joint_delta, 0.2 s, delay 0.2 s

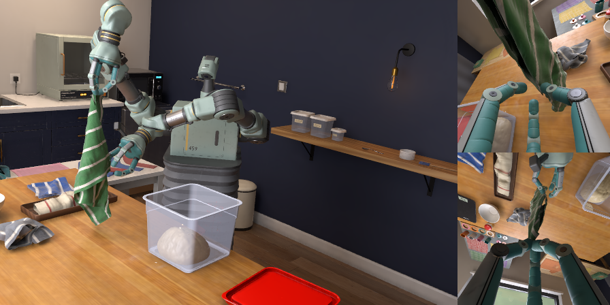R joints 144 29 -116 57 -126 147 106, 518 -324 1365, 18 -18 -97, 80 59 4, 0, tips 0 -9 146, 4 1 143, -6 6 145. L joints 117 -19 -106 97 -160 85 -5, 493 -274 1117, 81 -38 -44, -43 -90 0, 27, tips 0 21 146, 19 -11 146, -18 -11 146. Torso joints 365. Base. Camera 1942 76 1579, -97 1 -25, -1 100 9

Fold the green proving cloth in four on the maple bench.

R500500500500500500500500t500509495i492497496m509492494 L495511497497499488496501t500500500i500501500m500500500
